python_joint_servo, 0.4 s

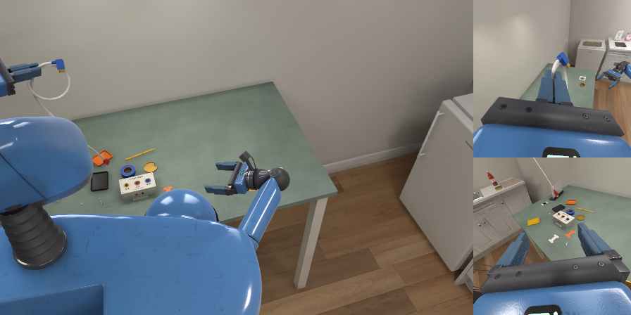R joints 40 22 81 74 -103 99, 559 -344 271, 47 82 -31, 87 -50 0, 94. L joints 10 58 87 67 -89 132, 720 123 659, 49 -85 -21, -86 -44 -26, 6. Torso joints 845. Base. Camera -385 -220 1402, 66 -14 -74, -20 -98 0
right.servo_j([0.698, 0.382, 1.410, 1.295, -1.803, 1.730])
right.gripper.move(0.094)
left.servo_j([0.177, 1.010, 1.518, 1.167, -1.550, 2.300])
left.gripper.move(0.006)
torso.move(0.845)
base.move(0.000, 0.000, 0.000)

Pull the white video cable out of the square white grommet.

right.servo_j([0.701, 0.382, 1.409, 1.297, -1.806, 1.728])
left.servo_j([0.174, 1.009, 1.526, 1.165, -1.549, 2.305])
left.gripper.move(0.000)
base.move(0.020, 0.076, -0.074)
